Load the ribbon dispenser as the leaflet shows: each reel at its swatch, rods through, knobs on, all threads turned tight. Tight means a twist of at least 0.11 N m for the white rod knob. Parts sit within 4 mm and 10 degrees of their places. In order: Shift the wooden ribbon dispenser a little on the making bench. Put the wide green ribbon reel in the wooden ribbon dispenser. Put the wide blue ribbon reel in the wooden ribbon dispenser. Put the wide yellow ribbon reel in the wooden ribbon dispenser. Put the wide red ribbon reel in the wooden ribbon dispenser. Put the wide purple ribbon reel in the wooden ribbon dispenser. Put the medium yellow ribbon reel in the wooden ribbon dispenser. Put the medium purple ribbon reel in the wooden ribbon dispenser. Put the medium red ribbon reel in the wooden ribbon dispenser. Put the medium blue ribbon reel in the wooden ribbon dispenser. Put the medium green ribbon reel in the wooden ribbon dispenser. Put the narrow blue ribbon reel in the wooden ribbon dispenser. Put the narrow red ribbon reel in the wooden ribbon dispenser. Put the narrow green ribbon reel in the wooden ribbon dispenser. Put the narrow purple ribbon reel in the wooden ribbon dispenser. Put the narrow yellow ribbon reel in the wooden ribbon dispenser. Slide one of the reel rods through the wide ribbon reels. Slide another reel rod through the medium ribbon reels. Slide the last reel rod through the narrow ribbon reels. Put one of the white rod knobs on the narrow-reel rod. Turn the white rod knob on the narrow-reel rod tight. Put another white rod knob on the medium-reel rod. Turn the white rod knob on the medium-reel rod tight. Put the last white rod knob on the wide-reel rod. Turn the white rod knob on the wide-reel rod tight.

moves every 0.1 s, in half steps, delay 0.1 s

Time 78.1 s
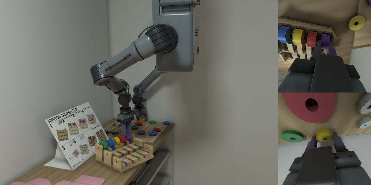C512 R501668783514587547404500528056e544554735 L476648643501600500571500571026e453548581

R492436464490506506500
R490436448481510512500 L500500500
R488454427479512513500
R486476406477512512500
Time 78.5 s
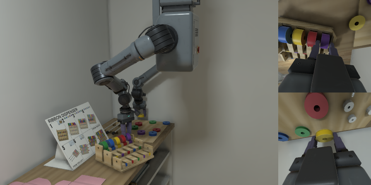C512 R499655773510592537406496535056e552546741 L476648644501600500571500571034e453548581

R486488396477512512500
R486488396477512513500 L500498500
R486488396477512513500 L500486500
R486488396477512513500 L500472500502500499503
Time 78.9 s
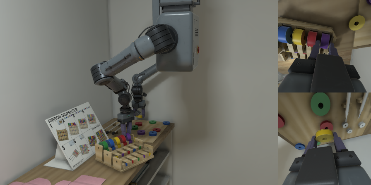C512 R496652750503598521410494543056e556544742 L477647644501600500571500571034e453548581

R484488395477512513500 L500466506504500499500
R484490396477512512500 L501468513506500493500
R487488397477512513500e509496501 L501470519509500490500
R484488396475512514500 L502472521512500487500
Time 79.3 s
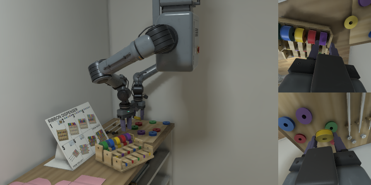C512 R492650727494600504415493553056e559544742 L477640646505600504571494571037e450545579

R484488396477510513500 L505478528517502483500e487494477
R486488396477510513500 L504486531519502482500
R484488396477512513500 L503486535519502482500
R485488398477512513500 L505486535519500482500
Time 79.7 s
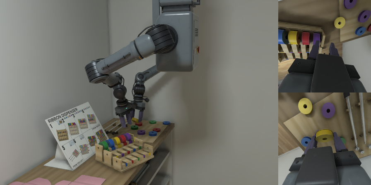C512 R489647704484598488421494561056e561546741 L478636653518597517569475568037e448545574

R485486398477512513500 L504486533518500480500
R484486396477512513500 L504488533520502479500
R484488396478512515500 L504488533519502482500
R487488402480510514500 L502488527516500485500
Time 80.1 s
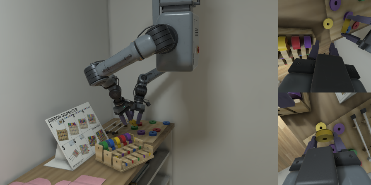C512 R486644682472593475428497569056e563550738 L478633660532590530565457562037e448548570

R490490420483508511500 L503490523512500487500
R491492445488506507500 L502494516509500490500
R495496472493504503500 L503496512507500495500
hold
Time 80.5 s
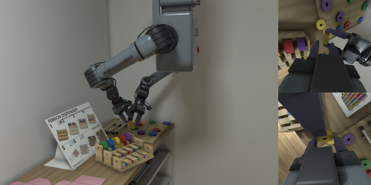C512 R484643669466588467431500572056e564555735 L479631664538585536562448559037e449549568

hold
hold
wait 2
L507516506
L513528510
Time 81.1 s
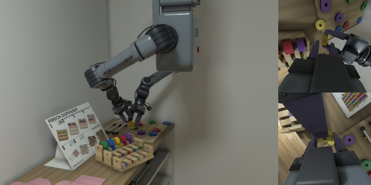C512 R484643669466588467431500572056e564555735 L479633664538585536562448559037e449550569

L513528512
L507520508
L504510505
hold
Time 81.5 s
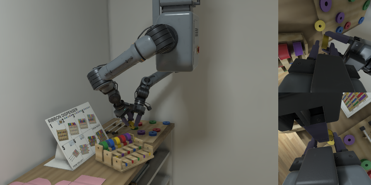C512 R484643669466588467431500572056e564555735 L482637666538585536562448559037e451552572

L500500500
L500500500500500500463
hold
hold
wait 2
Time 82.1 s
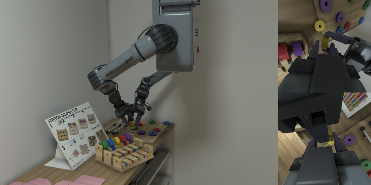C512 R484643669466588467431500572056e564555735 L481637666538585536562448559033e451552572

hold
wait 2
R500500500500500500520
hold
hold
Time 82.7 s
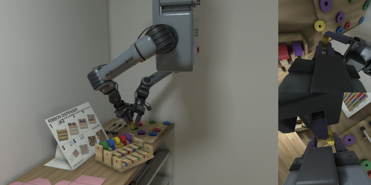C512 R484643669466588467431500572056e564555735 L481637666538585536562447559018e451552572

hold
hold
hold
R503496501 L499500498e496492500
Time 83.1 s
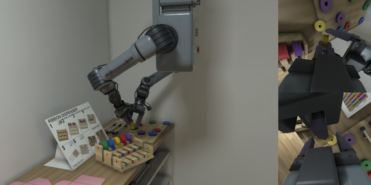C512 R484643669466588467431500572076e564555735 L481637666538585536562448559018e451552572

R510480509505502496500 L489498489497500503500
R517464521509504490500 L478494478495500504500
R522478545513506484500 L469490461490500508500
R524506566516508481500 L464486443487500512500
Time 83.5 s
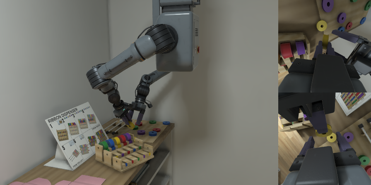C512 R487638672470591472433500574076e564550738 L478637663536587534563451560018e449549569

R525528578515510479500 L468482431488498513500
R525538585515510479500 L473478422488498513500
R526544587517508478500 L478476418486500512500e474468452
R526544587517508478500e484498502 L478476418486500512500e476466456
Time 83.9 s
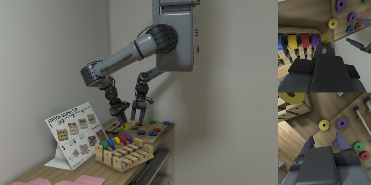C512 R492644690483597485438501579076e562549739 L472632647526593526566463565018e443544558

R526544587518510480500 L476476417486500512500e481468454
R524544583516508481500 L478478418487500512500e484470455
R519546559511506485500 L479478420488500513500
R511544539509504490500 L478476418486500514500
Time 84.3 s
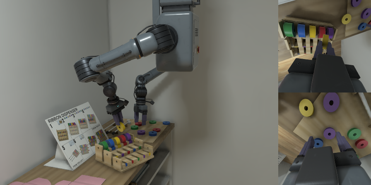C512 R498654708497600497443501582076e559551738 L467627629517597517569476568018e440537548

R507536519 L478476418486500512500
R501526504 L477478421487500512500e493466460
R500514500 L478482425487498512500e489452468
L479488431487498512500e491458471
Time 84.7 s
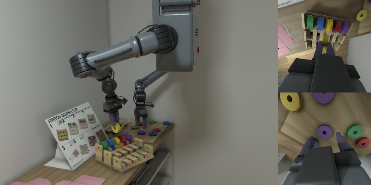C512 R499661711500600500444500583076e558553737 L462622611507599507571490570018e438529539

L484502444490500508500e497478477
L490518459494500507500
R500500500 L494534474495500504500
L497548486
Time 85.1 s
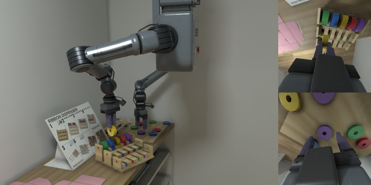C512 R499661711500600500444500583076e558553737 L459624600501600501571499571018e438528535

L499556496
L500560500
L500560500
L500558500501500502500
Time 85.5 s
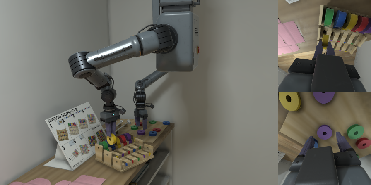C512 R499661711500600500444500583076e558553737 L459636599501600500571499571018e440535536

L500546500
L502532499
L500516500
hold
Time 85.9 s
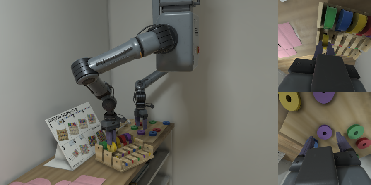C512 R499661711500600500444500583076e558553737 L459645599500600500571500571018e442540537

L498500501
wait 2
L500500500
R500502500
R500518500 L500506500
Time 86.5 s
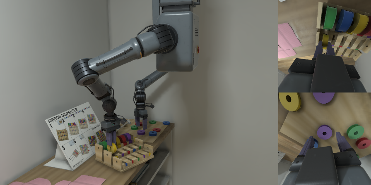C512 R499661711500600500444500583076e558553737 L459646599500600500571500571018e442540537

R500534500 L498512501
R499538498 L500520500
R499534498500500500460 L501526502
R500526500500500500460 L501526502
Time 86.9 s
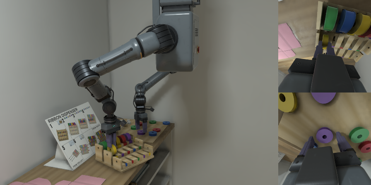C512 R498669711500600500444500583076e556557734 L458650599500600500571500571018e442542537

R501516502500500500460 L502518499
R500508500 L500510500
R500502500500500500460
R500500500500500500460
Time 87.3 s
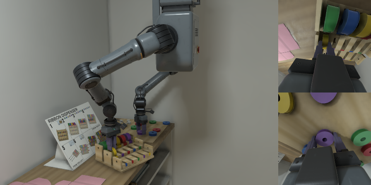C512 R499671711500600500444500583056e556558733 L458652599500600500571500571018e443544538

R500500500500500500490
R500500500500500500490
R500500500500500500490
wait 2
R500478500499500503500 L500500500500500500510
R500454500496500506500 L500500500500500500508
R500442500490498513500
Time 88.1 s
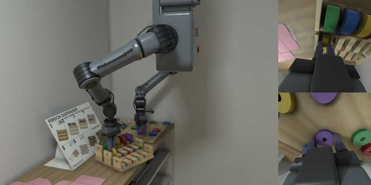C512 R498668711499600499444500583056e558555735 L458652599500600500571500571018e443544538

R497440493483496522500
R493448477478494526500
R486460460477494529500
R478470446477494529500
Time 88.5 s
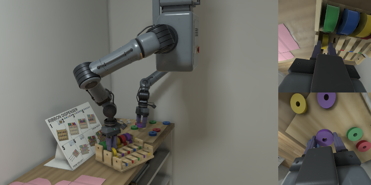C512 R497656708483598486442501581056e568544741 L459652599500600500571500571026e443544538

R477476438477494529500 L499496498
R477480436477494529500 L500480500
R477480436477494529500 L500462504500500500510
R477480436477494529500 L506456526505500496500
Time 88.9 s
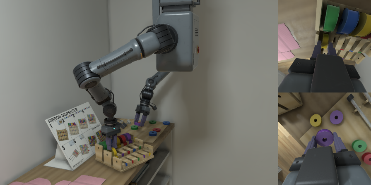C512 R493651694464588469437502578056e572543740 L459649599500600500571500571026e442542537

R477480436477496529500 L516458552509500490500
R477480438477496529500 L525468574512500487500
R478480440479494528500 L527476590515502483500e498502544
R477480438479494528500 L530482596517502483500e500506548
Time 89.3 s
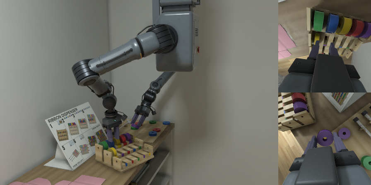C512 R487646681449572453434502575056e574547738 L463641612508599508570489570036e442541543

R478480440479496528500 L530482598517500483500e503510546
R484486450483496522500 L532482597517500483500
R489490468488496513500 L530482596517502484500
R493494483494498507500 L530482596517502484500
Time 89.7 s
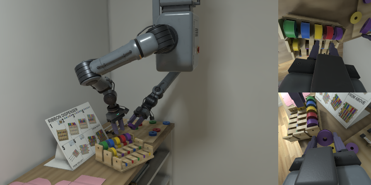C512 R483643669439555442431500573056e575553734 L469637633521596520568471567036e443544553

L530480598517500483500
L532482597517500483500e514512552
L530482591517500484500e514508552
L523486573514500488500
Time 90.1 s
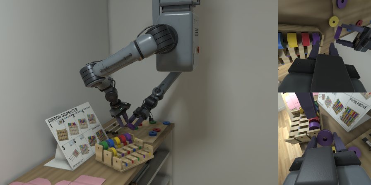C512 R483642667438553441431500572056e575553734 L476633654533589531564455562036e446547565

L516490552509500490500
L509496527
L501498508502500499500
hold
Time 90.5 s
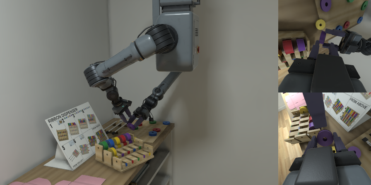C512 R483642668439553441431500572056e575553734 L479631664538585536561448559036e448548569

hold
L499506498505500496500
L497514497509502490500
L496524495512502487500
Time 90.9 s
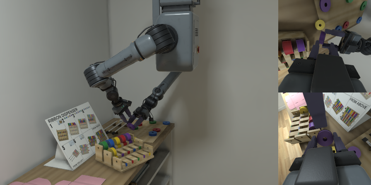C512 R483642668439553441431500572056e575553734 L479632664540583538560445558036e448550567

L500528500514500486500
L509530505512500491500
L514530514
L514524514
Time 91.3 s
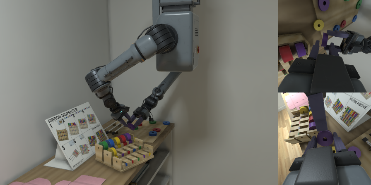C512 R483642667439553441431500572056e575553734 L480638664547576544556436552036e451555566

L510514509
R499500498498500501500 L503508503
hold
hold
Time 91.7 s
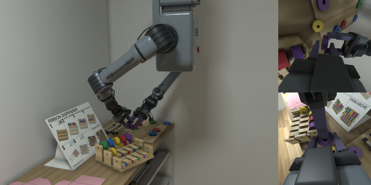C512 R483642667438552441431500572056e575553734 L481642666547576545556436552036e453556568

L500498500500500500464
hold
hold
hold
hold
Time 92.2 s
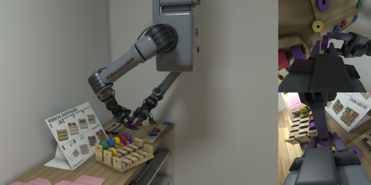C512 R483642667438552441431500572056e575553734 L481641666547577544556436552018e453556567

hold
R500500500500500500520
hold
hold
hold
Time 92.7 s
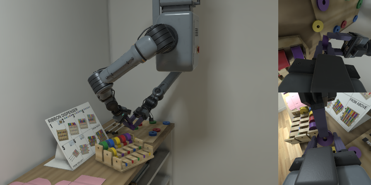C512 R483642667438552441431500572063e575553734 L481641666547576544556436552018e453556568

hold
hold
R501498504502500499500 L497500499
R515488516506500493500 L490488491495500504500
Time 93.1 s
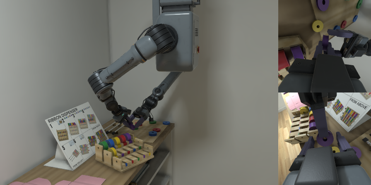C512 R483642668438553441431500572076e575553734 L481641666547576544556435552018e453556568

R528478532511500489500 L481476480490498508500
R527486558516500485500 L471466466488498513500
R521498580518500480500 L467464449483500517500e467458477
R513508592520500479500 L471474432481500518500e469458471
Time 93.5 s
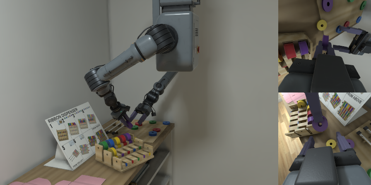C512 R488639679445565448431500572076e576542740 L476635658538584537561446558018e447549563

R508516596522500478500 L480488422481500518500e477470464
R508522596521500477500 L487498413480498519500e483478462
R506520597521500477500 L485498413480498519500e483476464
R507518598522500478500 L484498412480500519500e487478467
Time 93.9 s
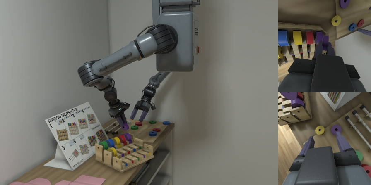C512 R490643701458581459431500572076e574536743 L472633640525594525567465565018e443544554

R506520597522500478500 L484500412480500519500e487478468
R507520594521500477500 L487500413481498518500e489476472
R506520595521500477500 L487498413481498518500e492480475
R506520597522500478500 L486502417481500518500
